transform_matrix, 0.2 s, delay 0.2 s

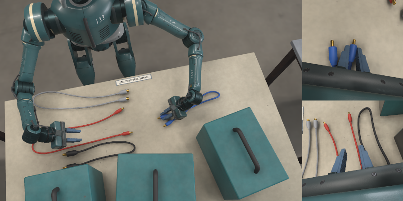R 540 -145 131, 0 70 -71, 100 -1 0, 30. L 493 270 16, 7 -69 -72, -99 -11 1, 16. Base. Camera 892 144 1323, -35 6 -93, 20 98 -2
right matrix: 0.006 1.000 0.004 0.540 0.710 -0.007 0.704 -0.145 0.704 -0.001 -0.710 0.131; gripper: 0.030
left matrix: 0.084 -0.994 0.070 0.493 -0.718 -0.109 -0.688 0.270 0.691 0.008 -0.723 0.016; gripper: 0.016
base: 0.000 0.000 0.000

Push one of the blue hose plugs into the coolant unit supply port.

left matrix: 0.103 -0.992 0.077 0.493 -0.715 -0.127 -0.688 0.277 0.692 0.016 -0.722 0.035; gripper: 0.000
